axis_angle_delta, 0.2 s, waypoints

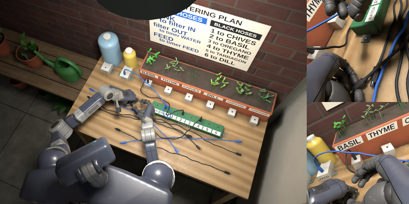R 505 -45 966, 48 71 -51, 81 -58 -5, 28, tips 15 25 124, 24 68 125, 7 68 125, -10 40 66, -21 39 59. L 555 20 847, -1 0 -100, -50 86 1, 2, tips 18 -34 106, 19 -58 107, 6 -44 67, -10 -40 59, -21 -40 54. Base. Camera -111 -236 2372, 42 7 -91, 14 -99 -2

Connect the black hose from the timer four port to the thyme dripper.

right position: 0.5 0.6 -0.3; gripper: 2.8; thumb: 0.0 0.0 0.0; index: 0.0 0.0 0.0; middle: 0.0 0.0 0.0; ring: 0.0 0.0 0.0; little: 0.0 0.0 0.0
left position: 0.0 -0.1 1.9; rotation: -0.61 0.74 0.30 4.4; gripper: 0.0; thumb: 0.1 -0.6 -0.2; index: 0.1 0.5 -0.2; middle: 0.0 0.0 -0.3; ring: 0.0 -0.1 -0.2; little: 0.0 -0.1 -0.1
base: 0.0 0.0 0.0
